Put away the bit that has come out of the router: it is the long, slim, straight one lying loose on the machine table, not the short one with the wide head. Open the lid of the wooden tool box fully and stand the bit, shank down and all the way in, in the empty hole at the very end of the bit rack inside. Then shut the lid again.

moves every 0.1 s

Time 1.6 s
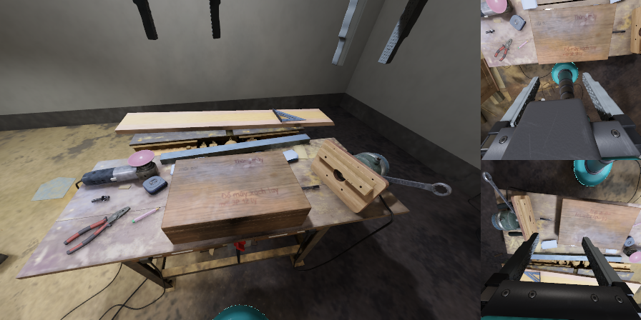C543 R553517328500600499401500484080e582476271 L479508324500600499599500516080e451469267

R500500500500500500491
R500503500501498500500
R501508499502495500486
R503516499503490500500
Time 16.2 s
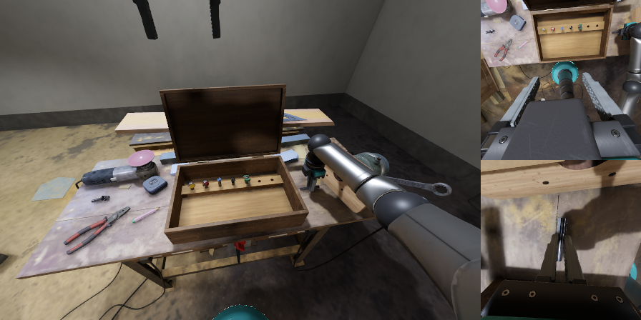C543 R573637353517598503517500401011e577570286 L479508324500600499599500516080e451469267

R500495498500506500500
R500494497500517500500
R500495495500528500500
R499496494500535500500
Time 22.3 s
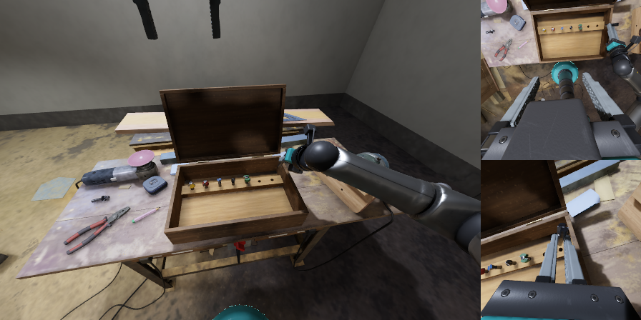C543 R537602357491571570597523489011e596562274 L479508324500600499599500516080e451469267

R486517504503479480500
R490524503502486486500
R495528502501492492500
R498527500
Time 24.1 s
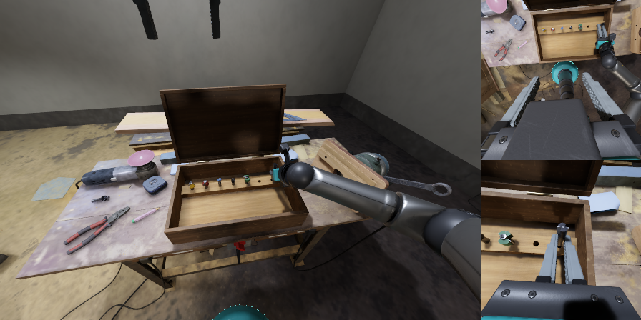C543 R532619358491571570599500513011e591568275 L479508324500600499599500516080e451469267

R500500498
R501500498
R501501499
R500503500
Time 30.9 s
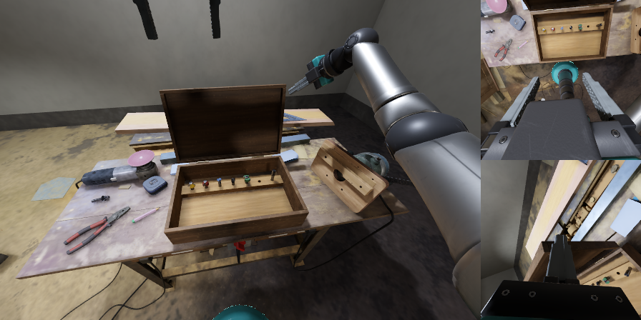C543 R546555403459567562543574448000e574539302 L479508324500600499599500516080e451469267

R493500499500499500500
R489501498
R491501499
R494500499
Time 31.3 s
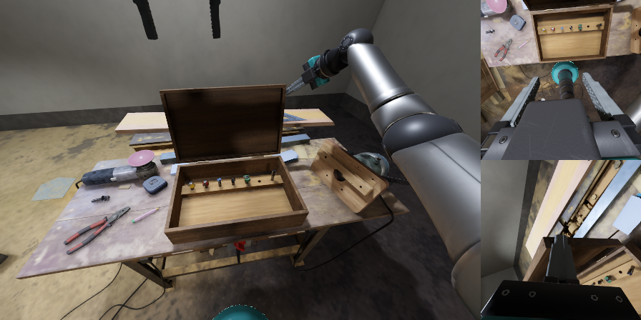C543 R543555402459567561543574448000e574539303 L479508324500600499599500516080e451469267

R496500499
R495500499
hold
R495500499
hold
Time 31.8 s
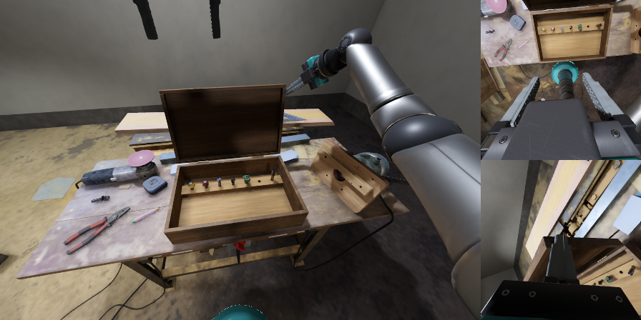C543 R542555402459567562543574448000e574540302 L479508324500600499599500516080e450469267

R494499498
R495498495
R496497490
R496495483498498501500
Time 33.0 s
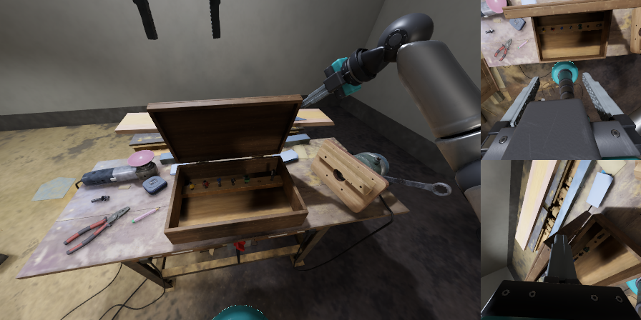C543 R547554366461575553544566439000e595545285 L479508324500600499599500516080e450469267

R501512453494498500500
R501516455495498500500
R501519456495499500500
R500523458495499500500
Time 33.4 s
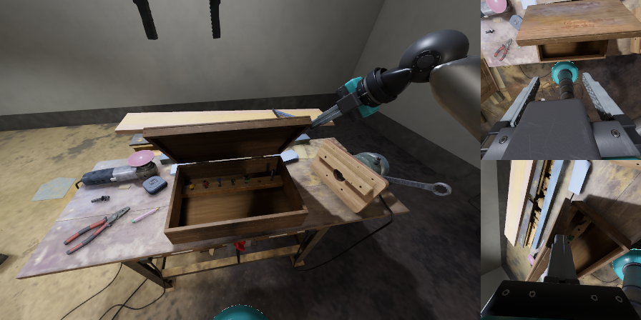C543 R550562347462579547545561434000e606543270 L479508324500600499599500516080e450469267

R500526461495498500500
R500529463494498500500
R499532465494499500500
R499535468495499500500
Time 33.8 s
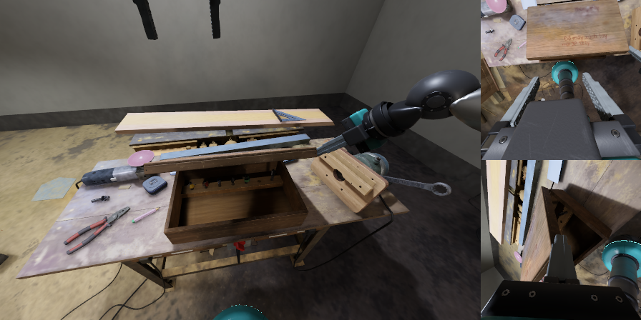C543 R552575332463584540546554430000e613524254 L479508324500600499599500516080e450469267

R499537471495499500500
R499538475495499501500
R498538479495499501500
R497537483496499501500
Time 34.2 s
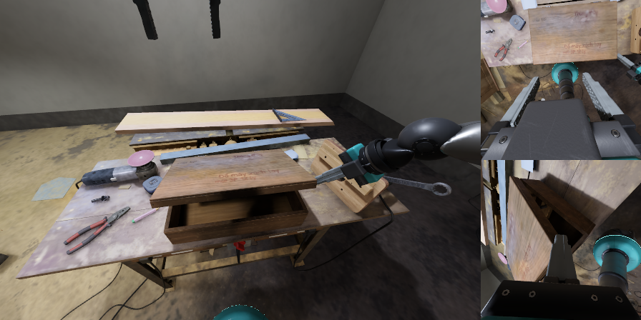C543 R553592321463587534546549426000e613514251 L479508324500600499599500516080e450469267

R497533487497499501500
R496527491497499501500
R496522494497499500500
R495516496
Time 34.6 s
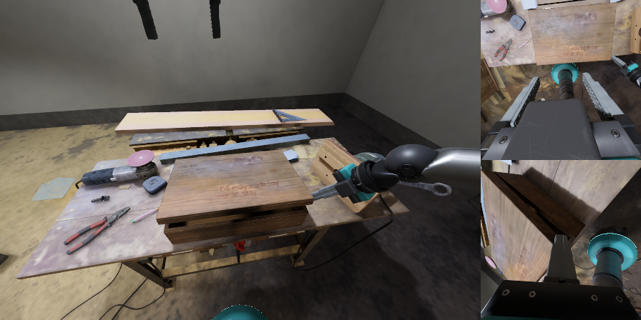C543 R554604317464588530547545424000e613520252 L479508324500600499599500516080e450469267

R495511497
R495506499499499502500
R495503499
R495502499
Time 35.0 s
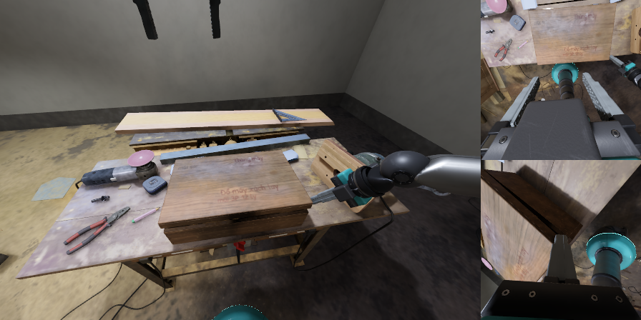C543 R554607317464589529547544424000e614523253 L479508324500600499599500516080e450469267

R495503499
R494503499500500501500
R494502499
R495502499
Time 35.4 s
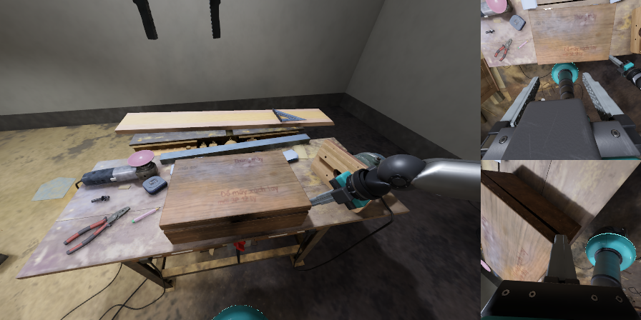C543 R554609317465589529547543423000e614525253 L479508324500600499599500516080e450469267

R495503499500499502500
R494503499499499502500
R494503499
R494502500
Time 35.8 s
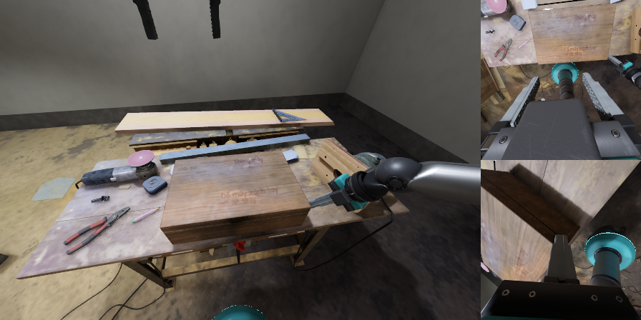C543 R554612316464589528547543423000e614526254 L479508324500600499599500516080e450469267

R494503500500499501500
R494503500
R495504500
R495506500
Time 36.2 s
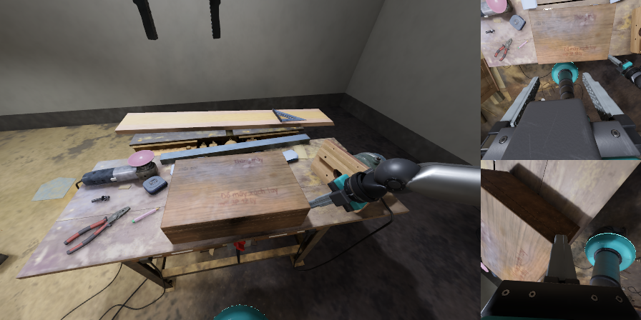C543 R554612317464589528547543423000e614527254 L479508324500600499599500516080e450469267

R495507499
hold
hold
hold
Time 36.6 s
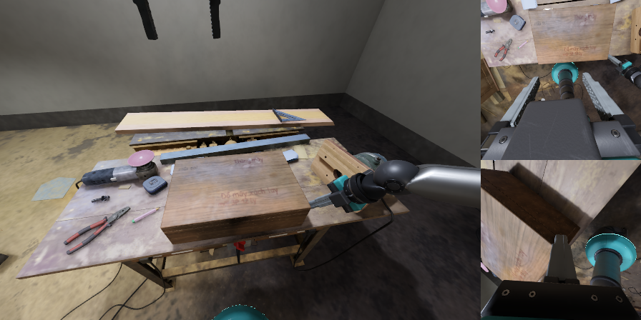C543 R554613317464589528547544423000e614528254 L479508324500600499599500516080e450469267

R500500500
R502498499499500501510
R507489498500500500508
R511479497500499500536
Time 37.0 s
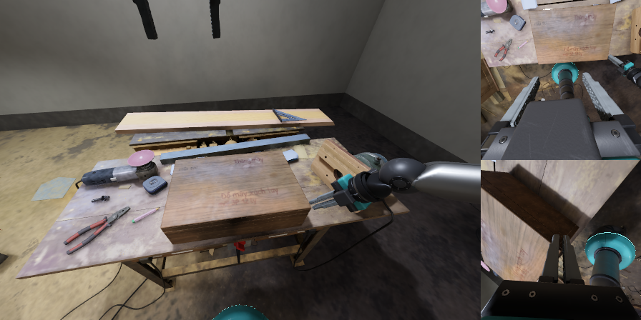C543 R556610316463589528547543423006e614524253 L479508324500600499599500516080e450469267

R513470496
R511465495500500500540
R509466494500500500540
R507470493500500500540
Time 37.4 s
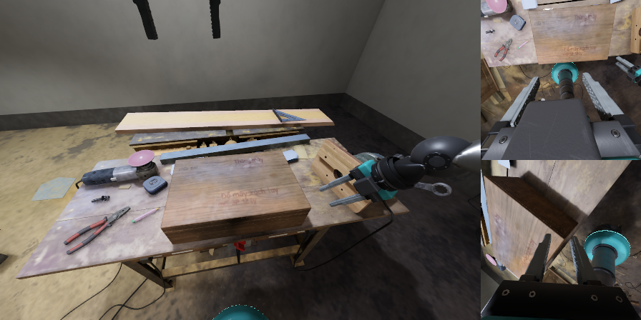C543 R561596314463589528547543423040e612508249 L479508324500600499599500516080e451469267

R506473494500500500540
R505477495500500500535
R503483497
R502489498
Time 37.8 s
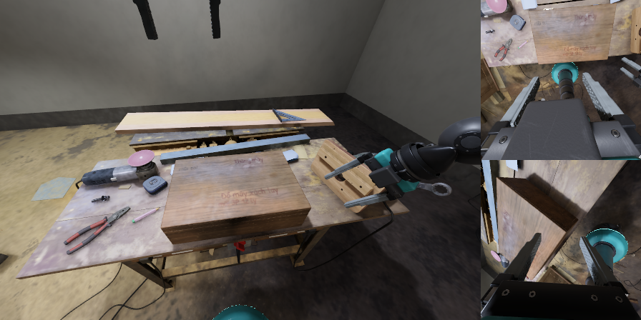C543 R562587312463589528547543423076e610500243 L479508324500600499599500516080e451469267

hold
R500499500
hold
hold
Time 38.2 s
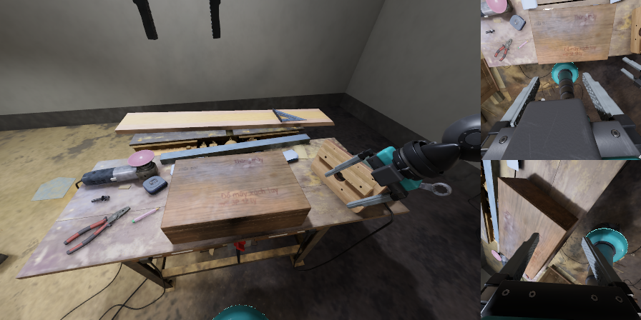C543 R562586312463589528547543423080e610500242 L479508324500600499599500516080e451469267

R500500500
hold
hold
hold
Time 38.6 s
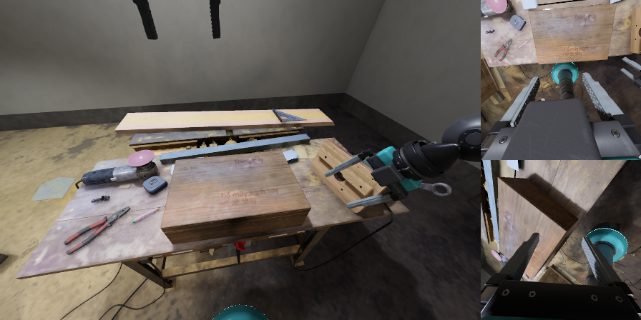C543 R562586312463589528547543423080e610500242 L479508324500600499599500516080e451469267

hold
hold
hold
hold
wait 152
done
